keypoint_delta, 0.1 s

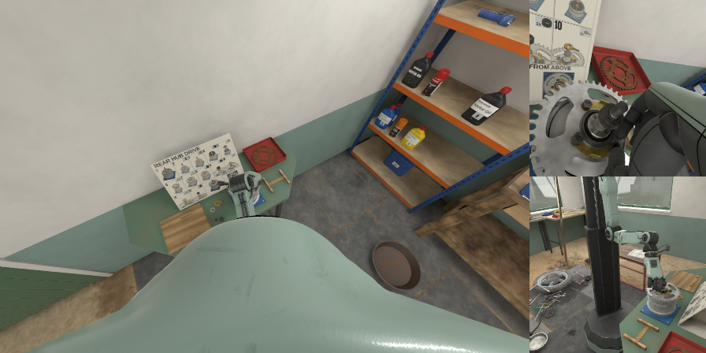R -77 849 449, -2 100 -8, 33 8 94, 5, tips 22 39 128, 24 74 131, 8 52 89, -13 48 79. Base. Head -3 58. Camera 992, 0 85 53, 100 0 0

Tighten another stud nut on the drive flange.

R500500500502500504499499495t500503500i500495499m500500500r500500500 B500500500
